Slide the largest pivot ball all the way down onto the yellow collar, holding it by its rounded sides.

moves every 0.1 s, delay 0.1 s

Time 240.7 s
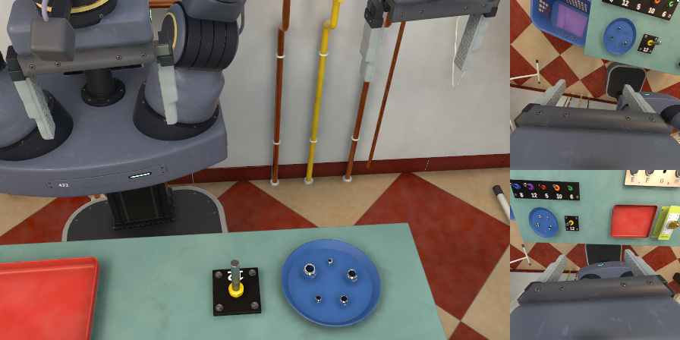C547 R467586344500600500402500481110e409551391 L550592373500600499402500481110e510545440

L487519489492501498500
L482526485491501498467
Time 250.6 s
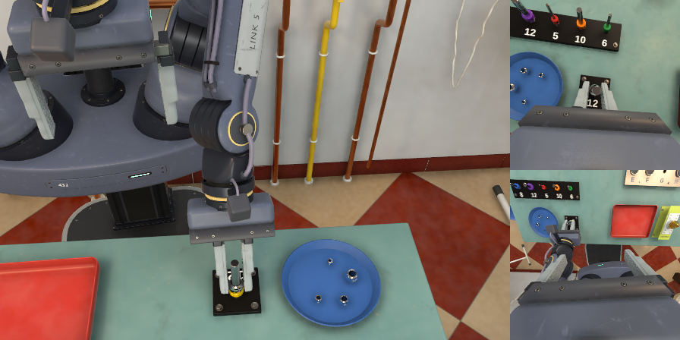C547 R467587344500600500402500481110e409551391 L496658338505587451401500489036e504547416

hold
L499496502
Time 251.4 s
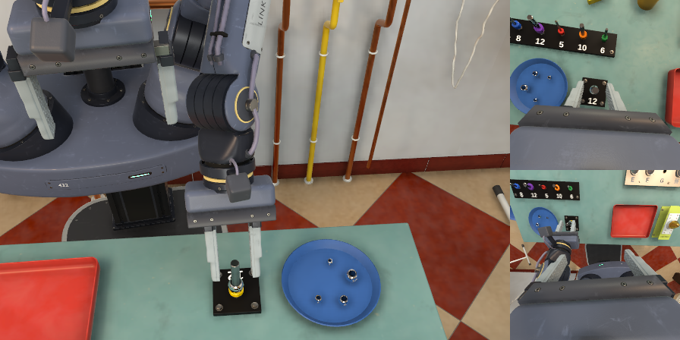C547 R467586344500600500402500481110e409551391 L496645338506587450401500489042e507545428

L498465501
L499472501
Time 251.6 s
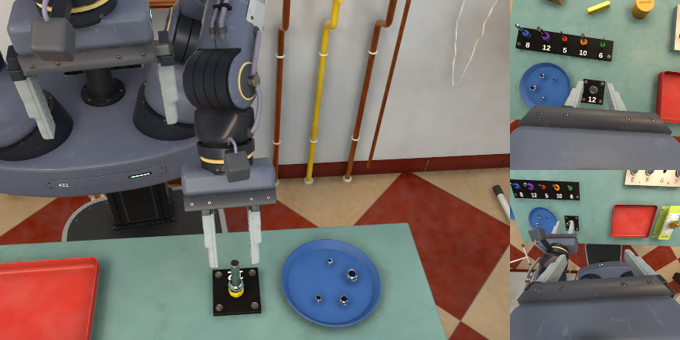C547 R467586344500600500402500481110e409551391 L496637338505587450401500489042e508545433

L499480500
L499488500
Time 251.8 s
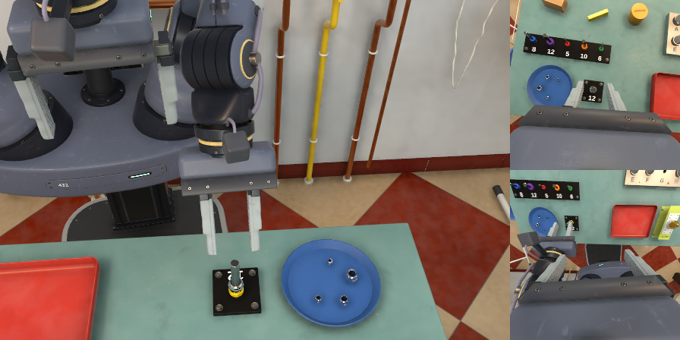C547 R467586344500600500402500481110e409551391 L496632338505587451401500489042e508544435

L499494500
hold
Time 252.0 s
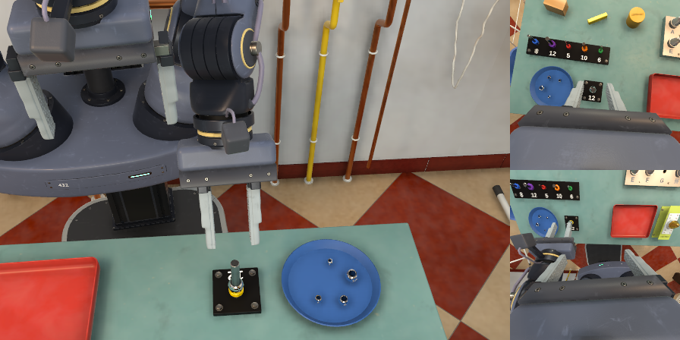C547 R467586344500600500402500481110e409551391 L496630338505587451401500489042e508544436

hold
hold
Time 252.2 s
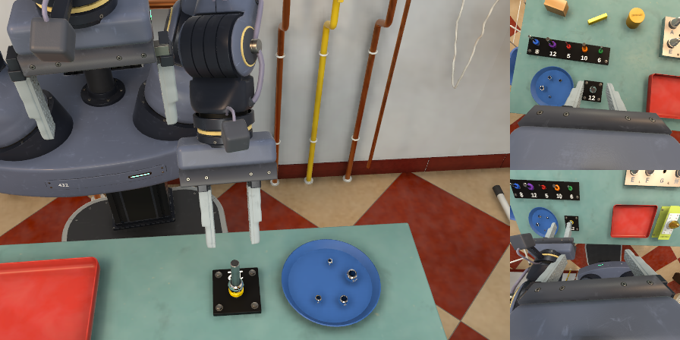C547 R467587344500600500402500481110e409551391 L496630338505587451401500489042e508544436

hold
hold
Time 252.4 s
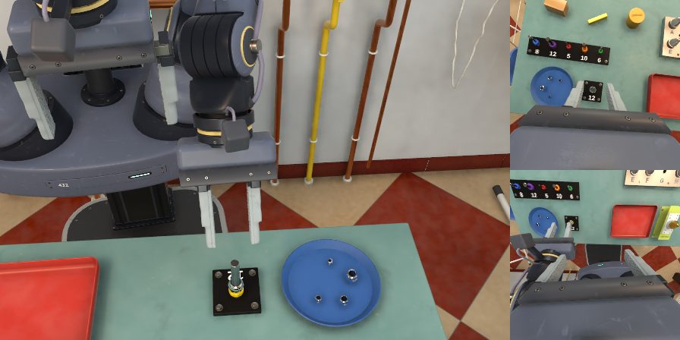C547 R467587344500600500402500481110e409551391 L496630338505587451401500489042e508544436

hold
hold
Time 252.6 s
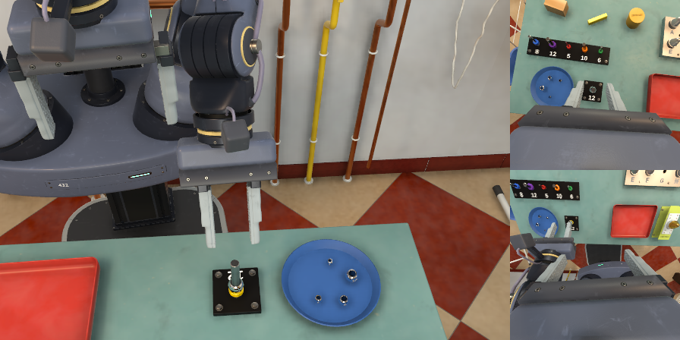C547 R467586344500600500402500481110e409551391 L496630338506587451401500489042e508544436

hold
L499499501
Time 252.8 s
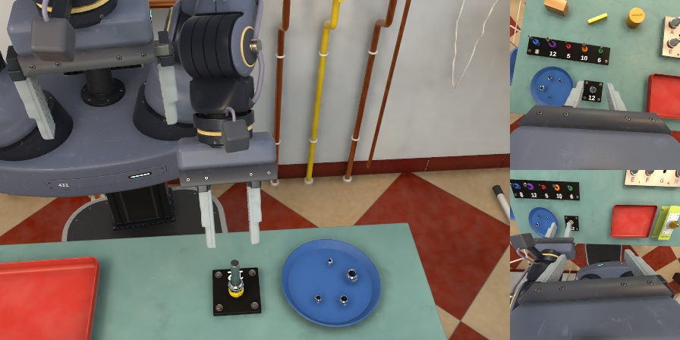C547 R467586344500600500402500481110e409551391 L496630338506587451401500489042e508544436

done
